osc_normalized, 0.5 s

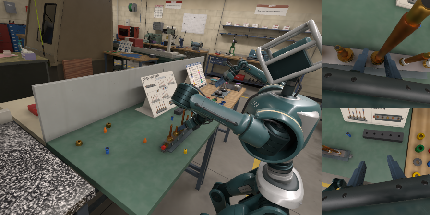R 401 -405 264, 58 21 -79, 35 -94 1, 50. L 453 0 65, 70 -7 -71, -10 -99 0, 38. Base. Camera 117 833 586, 46 -78 -42, -83 -54 10

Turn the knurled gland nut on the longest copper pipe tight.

[0.000, 0.000, 0.000, 0.000, 0.000, 0.000, 0.09, 0.161, -0.097, 0.001, 0.000, 0.000, 0.000, 0.33, -0.001, 0.003, 0.003]
